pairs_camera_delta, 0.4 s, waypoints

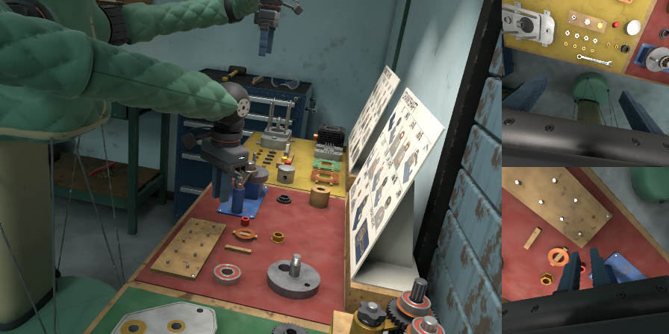R -68 62 946, -11 93 35, -66 -33 67, 16. L 46 -367 1330, -11 93 35, -19 32 -93, 110. Base. Camera 475, 11 -93 -35

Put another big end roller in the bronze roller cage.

R: position x=-10 y=+61 z=+10 rotation rx=-0.2 ry=+0.0 rz=+0.0 | L: position x=+0 y=+0 z=+0 | base forward=+0 left=+0 turn_left=+0.0
